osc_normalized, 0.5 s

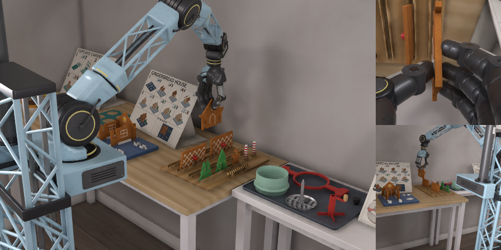R 825 246 226, 0 6 -100, -14 99 6, 2, tips 0 -15 175, 30 10 178, 0 10 178, -30 11 178. Camera -540 -1314 908, 58 73 -35, 79 -62 1

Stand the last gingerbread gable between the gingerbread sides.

[-0.432, 0.458, 0.131, 0.005, 0.006, 0.526, 1.00, 0.000, 0.000, 0.000, 0.000, 0.000, 0.000, 0.000, 0.000, 0.000, 0.000, 0.000, 0.000]
